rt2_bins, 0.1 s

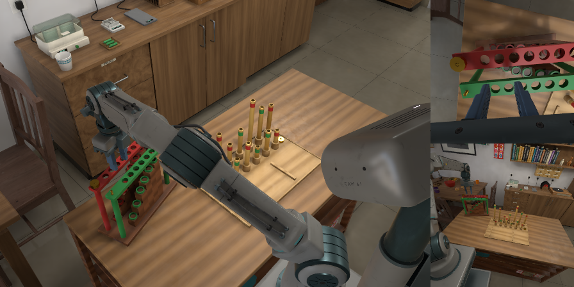R 653 104 275, 0 0 -100, 24 -97 0, 36. Base. Camera -96 516 1119, 49 -53 -69, -74 -68 0

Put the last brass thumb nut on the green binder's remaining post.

0 124 110 127 128 128 147 171 128 128 128
